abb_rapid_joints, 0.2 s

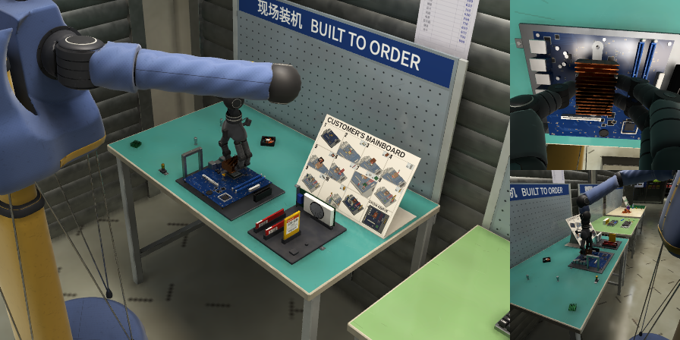R joints 83 51 -107 114 -71 -13 -113, 629 -290 77, 0 1 -100, -10 -99 -1, 50, tips 0 -36 176, 15 36 178, -15 36 178. Torso joints 842. Base. Camera -777 -1670 1309, 62 56 -54, 67 -74 1
MoveAbsJ [83.0,51.1,-107.1,114.2,-70.6,-13.1,-112.6], vmax, fine, tool0;
g_MoveTo 50.0;
Set_thumb [0.0,-36.3,176.3];
Set_index [15.2,36.2,178.0];
Set_middle [-15.2,36.3,178.0];
Set_torso [842.1];
Set_base [0.0,0.0,0.0];

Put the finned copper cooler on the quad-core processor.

MoveAbsJ [82.8,50.2,-107.4,113.7,-71.1,-13.7,-112.0], vmax, fine, tool0;
g_MoveTo 35.3;
Set_thumb [0.0,-14.2,169.7];
Set_index [15.2,18.4,174.1];
Set_middle [-15.2,19.6,174.2];
Set_base [-0.2,0.1,0.0];
